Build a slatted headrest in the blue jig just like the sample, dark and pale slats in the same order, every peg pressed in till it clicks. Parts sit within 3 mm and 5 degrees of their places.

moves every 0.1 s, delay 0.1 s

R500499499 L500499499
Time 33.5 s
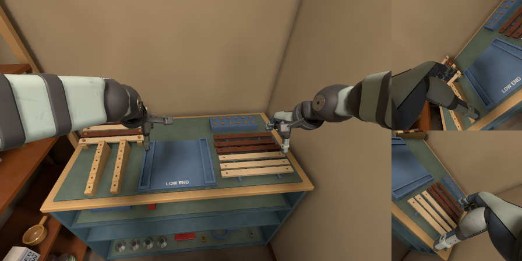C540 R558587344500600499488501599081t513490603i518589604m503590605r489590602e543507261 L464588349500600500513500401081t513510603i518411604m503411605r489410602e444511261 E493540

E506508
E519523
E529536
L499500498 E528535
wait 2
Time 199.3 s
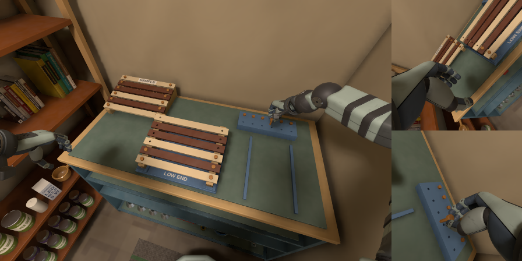C549 R577629379504600503485497599006t512529604i520550605m505546605r492536547e600561290 L403603318500600500466500406045t513489604i518432605m503432606r489432602e419508252 E500549

R446490489501489499500e489496508
R446491489501489499500
R446493489501489499500
R446492490502489498500
R445493489502489498500
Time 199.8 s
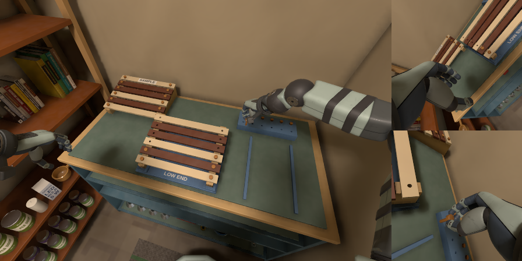C549 R549624374506600507465496594006t512529604i520550605m505546605r492536547e594557294 L403603318500600500466500406045t513489604i518432605m503432606r489432602e419508252 E500549

R446494489502489498500
R446495489502489498500e474497513
R447496489502490499500e473499513
R446497489501489499500e469499513
R446497489501489498500e466498512
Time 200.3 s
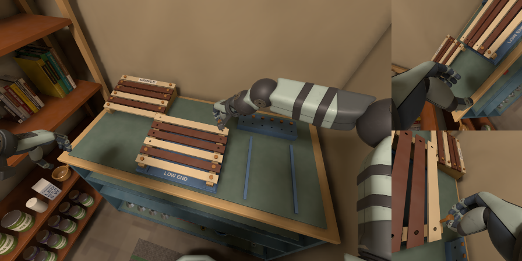C549 R520622369508599512448494585006t512529604i520550605m505546605r492536547e582554300 L403602318500600500466500406045t513489604i518432605m503432606r489432602e419507252 E500549

R447499489502489498500t500510497i499492497
R446499489502489498500
R447500489502489498500
R446501489502489499500
R447503489502489499500e460508506
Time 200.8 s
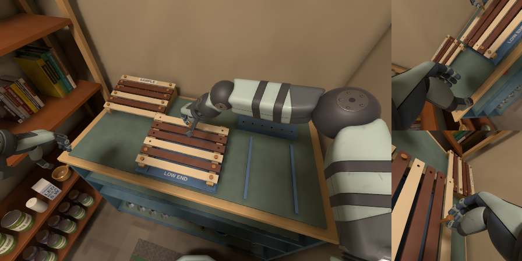C549 R492621365509598516431495572006t511529604i520549605m505546605r492536547e563552306 L403602318500600500466500406045t513489604i518432605m503432606r489432602e419507252 E500549

R448505489502489498500
R449505489502490498500
R448506488502489499500
R450507489502490499500
R456510491502491499500
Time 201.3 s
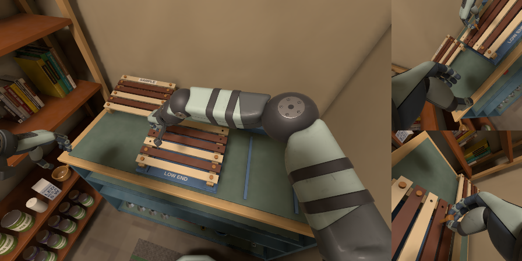C549 R464625360509597521418495557006t511529604i520549605m505546605r492536547e541555306 L404603318500600500466500406045t513489604i518432605m503432606r489432602e420507252 E500549

R467513494501493499500
R483517499501496499500
R496518502501498500500
R502511502
hold
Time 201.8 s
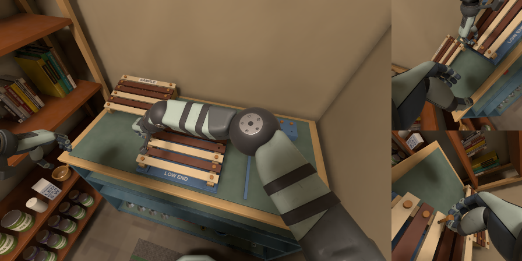C549 R452633359509597523413496550006t511529604i520549605m505546605r492536547e527562304 L404603318500600500466500406045t513489604i518432605m503432606r489432602e420507252 E500549

hold
hold
hold
hold
R503500499
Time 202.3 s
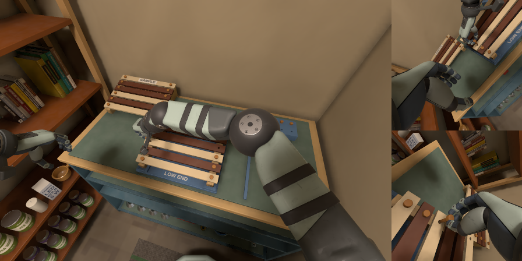C549 R452633359508597523413495550006t511529604i520549605m505546605r492536547e527563304 L404603318500600500466500406045t513489604i518432605m503432606r489432602e420507252 E500549

hold
R503500499
hold
R501499499t502510497i498492497
hold
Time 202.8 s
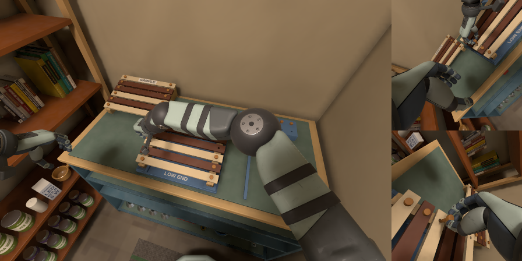C549 R453633359508597523413495550006t511529604i520549605m505546605r492536547e528563304 L404603318500600500466500406045t513489604i518432605m503432606r489432602e420507252 E500549

R501500499501500501500
R501502500502499503500e507507503
R501504501503499504500
R501504502
R501503502
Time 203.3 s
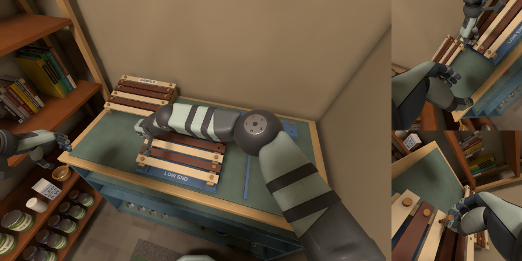C549 R453635360505596526413491549006t512529604i520549605m505546605r492536547e530565305 L404603318500600500466500406045t513489604i518432605m503432606r489432602e420507252 E500549

R500501500
R501501499
hold
hold
hold
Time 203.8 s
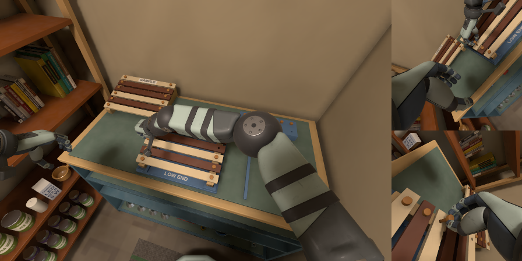C549 R453636361504596526413491549006t512529604i520549605m505546605r492536547e530566306 L404603318500600500466500406045t513489604i518432605m503432606r489432602e420507252 E500549

hold
R501501499
R501503500
R502505500
R502506500
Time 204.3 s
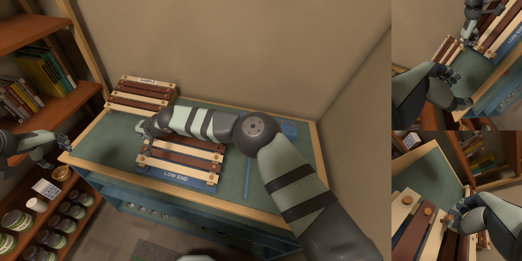C549 R453637361504596526413491549006t512529604i520549605m505546605r492536547e530566306 L404603318500600500466500406045t513489604i518432605m503432606r489432602e420507252 E500549

R502506501
R502507501i498491496m500497499
R502509501
R502510501
hold
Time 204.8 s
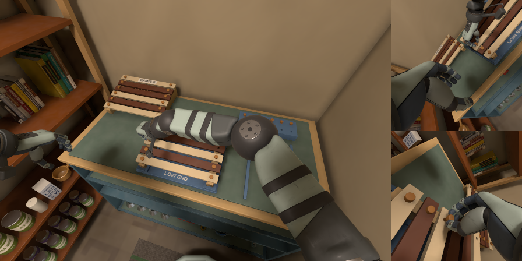C549 R453640362504596526413490549006t512528604i520548605m505545604r492536547e529569306 L404603318500600500466500406045t513489604i518432605m503432606r489432602e420507253 E500549

hold
hold
R502501499t502508498i499494498m500499499
R501497498t501503500i499498500m500499500
R500492498t500499500i500501500m500501500
R499487497
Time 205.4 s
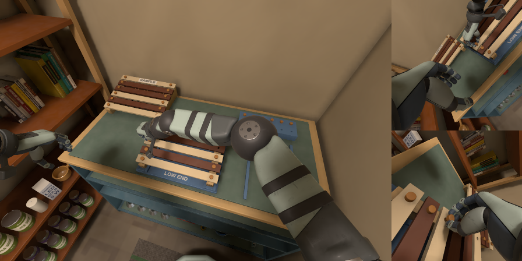C549 R453640362504596526413491549007t511528604i520549605m505546605r492536547e529569306 L404603318500600500466500406045t513489604i518432605m503432606r489432602e420508253 E500549

R494487499t500500499
R490492502t500499500i500502500m500503500r500500501
R491500503t501495500i500506500m500509500r500499504
R495505504t501496501i500505501m500508501r500498505
R500508503m500506501r500498506
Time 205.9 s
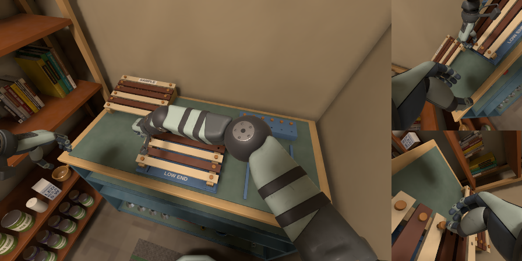C549 R449637363504596526413491549012t511526604i520552604m505549604r492536548e525568304 L404603318500600500466500406045t513489604i518432605m503432606r489432602e420507252 E500549

R502509501
R504513502r500500503
R503514503t500499500
hold
hold
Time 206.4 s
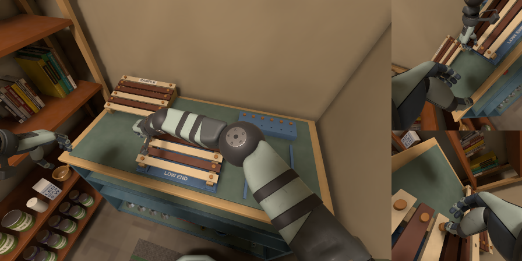C549 R449640365504596526413491549019t512524604i520555605m505555605r492534555e522571304 L404603318500600500466500406045t513489604i518432605m503432606r489432602e419508253 E500549

hold
R503497498
R506488497500501501500
R520480499500505502500e523485509
R537479500499509502500i500501500e537483511
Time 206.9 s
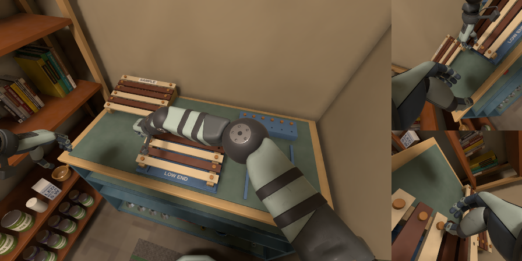C549 R451637363504597526414491550020t512523604i520555605m505555605r492534555e525569303 L404603318500600500466500406045t513489604i518432605m503432606r489432602e420508252 E500549

R549483503498511502500
R554490505498513502500
R554495507498513502500r500500501
R554496508498513502500
R554497508498513502500e540497500
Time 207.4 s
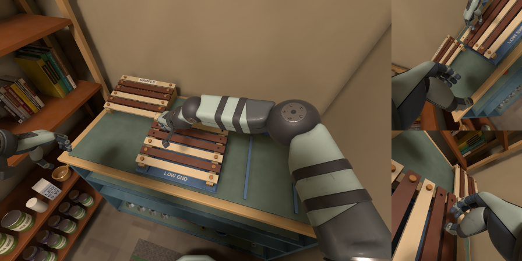C549 R475631366506597522427489568020t512523604i520556605m505555605r492534555e546561308 L404603318500600500466500406045t513489604i518432605m503432606r489432602e419507252 E500549

R555497508498514502500e539498498
R555497507498513502500e536499497
R555497507498513502500e535499495
R556499507498514502500
R555499508498513502500
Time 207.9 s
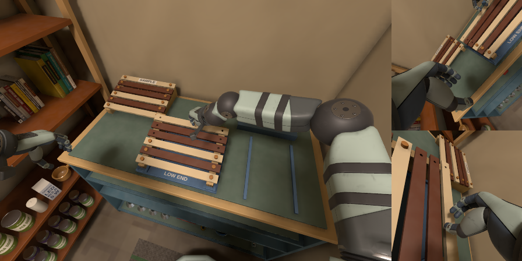C549 R504630371507598517446489584020t512523604i520556605m505555605r492534556e566559307 L403603318500600500466500406045t513489604i518432605m503432606r489432602e419508252 E500549

R555500508498513502500
R555500507498513502500
R555501507498514502500e527505490
R554502507498513502500
R555502508498513502500
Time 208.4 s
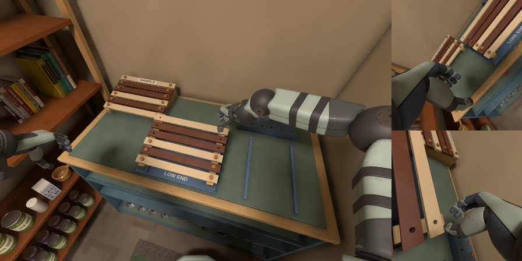C549 R532630375506599512469491595020t512523604i520556605m505555605r492534556e582559302 L403603318500600500466500406045t513489604i518432605m503432606r489432602e419507252 E500549

R555501508498513502500
R555503507498514502500
R555504507498514502500
R554504507499513501500e513507493
R554504507499513501500e512510494
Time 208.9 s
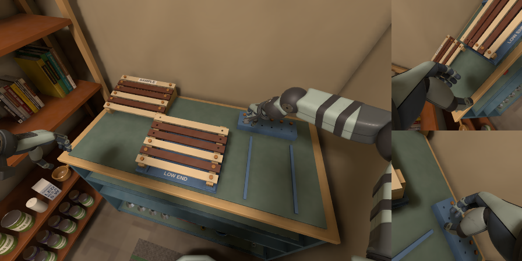C549 R560632379505600507493494600020t512523604i520556605m505555605r492534556e593560296 L403602318500600500466500406045t513489604i518432605m503432606r489432602e419507252 E500549

R555506507498513502500
R554506507498513502500
R554506507498513502500
R554506507499514502500
R552507507499513502500
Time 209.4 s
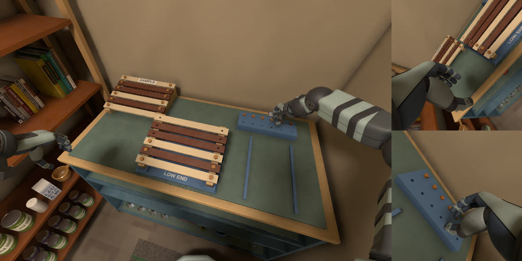C549 R589636383502600502517497599020t512523604i520556605m505555605r492534556e597565293 L403603318500600500466500406045t513489604i518432605m503432606r489432602e419508252 E500549

R550507506499512502500
R540505505499510501500
R527504503499507500500
R513501501
R504499499500501500500
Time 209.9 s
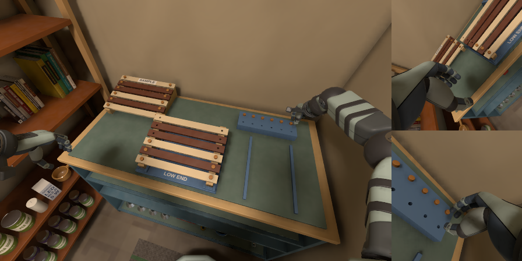C549 R609639386500600500534500594020t512523604i520556605m505555605r492534556e594569297 L403603318500600500466500406045t513489604i518432605m503432606r489432602e419507252 E500549

hold
hold
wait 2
R499500499
R498500498
hold
